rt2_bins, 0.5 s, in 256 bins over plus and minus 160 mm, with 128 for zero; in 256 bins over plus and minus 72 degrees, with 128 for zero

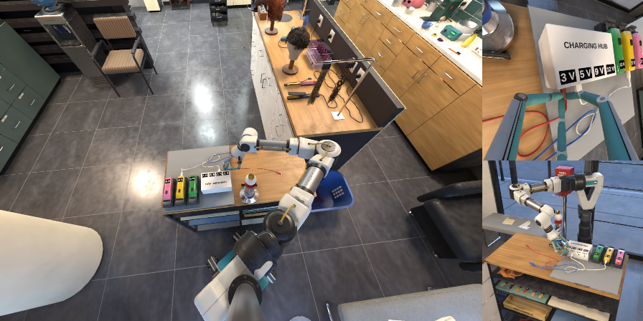R 476 -317 55, 15 49 -86, 93 22 29, 6, tips 0 -5 196, 6 9 198, -11 4 199. Base. Head -42 60. Camera 51 -61 1027, 37 -33 -87, -67 -74 0

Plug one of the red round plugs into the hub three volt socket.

0 131 124 128 128 128 128 232 128 130 127 125 126 126 131 126 126 128 128 128 128 128
